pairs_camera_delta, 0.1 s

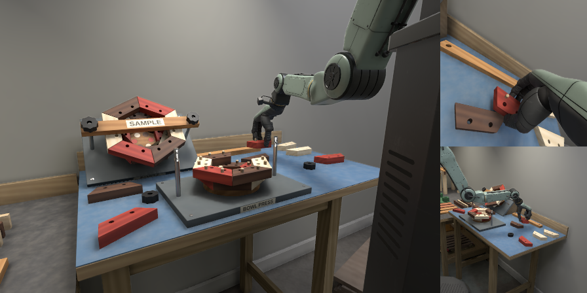R 178 -21 1028, 1 98 22, -33 -20 92, 38, tips 19 27 148, 31 84 150, 9 84 150, -13 50 69. Base. Camera 281, -1 -98 -22

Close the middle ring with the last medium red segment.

position x=-16 y=-4 z=-44 rotation rx=-0.3 ry=+7.3 rz=+1.9 grip=-14 thumb thumb_x=+3 thumb_y=+40 thumb_z=-14 index index_x=-2 index_y=-21 index_z=-6 middle middle_x=-1 middle_y=-22 middle_z=-8 ring ring_x=+0 ring_y=+0 ring_z=+0 | base forward=+0 left=+0 turn_left=+0.0
